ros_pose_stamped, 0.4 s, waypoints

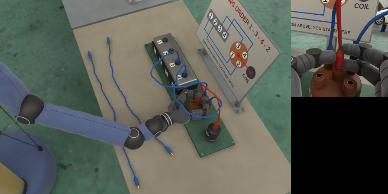R 97 -1142 138, 57 -82 0, -82 -57 4, 8, tips 0 -17 158, 15 13 160, -15 15 160. Base. Camera -581 -921 1251, 52 2 -85, 3 -100 -1
pose: {position: {x: 0.0970, y: -1.1422, z: 0.1384}, orientation: {x: 0.633, y: -0.317, z: 0.618, w: 0.342}}
gripper: {position: 0.0083}
thumb: {thumb_x: 0.0000, thumb_y: -0.0169, thumb_z: 0.1579}
index: {index_x: 0.0152, index_y: 0.0128, index_z: 0.1599}
middle: {middle_x: -0.0152, middle_y: 0.0151, middle_z: 0.1595}
base: {forward: 0.0000, left: 0.0000, turn_left: 0.000}

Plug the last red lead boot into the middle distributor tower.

pose: {position: {x: 0.0972, y: -1.1429, z: 0.1363}, orientation: {x: 0.632, y: -0.317, z: 0.619, w: 0.342}}
gripper: {position: 0.0151}
thumb: {thumb_x: 0.0000, thumb_y: -0.0189, thumb_z: 0.1589}
index: {index_x: 0.0152, index_y: 0.0188, index_z: 0.1599}
middle: {middle_x: -0.0152, middle_y: 0.0180, middle_z: 0.1604}
